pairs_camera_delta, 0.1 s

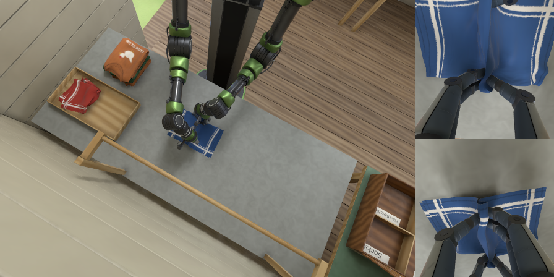R -95 5 1137, -3 19 98, -87 -49 7, 0, tips 0 -13 145, 12 3 146, -12 3 147. L -35 -100 1166, -8 31 95, -87 -49 8, 0, tips 0 11 143, 12 -3 146, -12 -5 144. Base. Camera 1157, 5 -24 -97

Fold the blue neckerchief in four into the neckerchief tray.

R: position x=+0 y=-4 z=-15 rotation rx=+0.9 ry=+0.6 rz=-0.1 thumb thumb_x=+0 thumb_y=+24 thumb_z=-12 index index_x=+0 index_y=-18 index_z=-10 middle middle_x=+0 middle_y=-20 middle_z=-11 | L: position x=+1 y=-3 z=-15 rotation rx=+0.1 ry=-0.1 rz=+0.4 thumb thumb_x=+0 thumb_y=-18 thumb_z=-10 index index_x=+0 index_y=+18 index_z=-10 middle middle_x=+0 middle_y=+13 middle_z=-7 | base forward=+0 left=+0 turn_left=+0.0
